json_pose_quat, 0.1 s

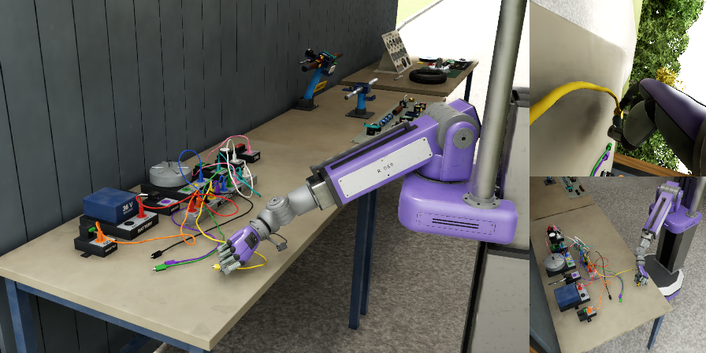R 589 331 24, 78 20 -59, -19 98 7, 0, tips 17 35 104, 19 61 104, 7 33 76, -8 29 68, -17 31 60. Base. Camera 87 1556 805, 27 -89 -37, -95 -30 1
{"arm": {"position": [0.589, 0.331, 0.024], "rotation": [0.447, -0.070, 0.888, 0.076], "gripper": 0.000, "thumb": [0.017, 0.035, 0.104], "index": [0.019, 0.061, 0.104], "middle": [0.007, 0.033, 0.076], "ring": [-0.008, 0.029, 0.068], "little": [-0.017, 0.031, 0.060]}, "base": [0.000, 0.000, 0.000]}

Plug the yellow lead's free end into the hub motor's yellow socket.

{"arm": {"position": [0.589, 0.331, 0.025], "thumb": [0.018, 0.044, 0.099], "index": [0.021, 0.052, 0.100], "middle": [0.007, 0.033, 0.073], "ring": [-0.008, 0.029, 0.064], "little": [-0.016, 0.031, 0.058]}}
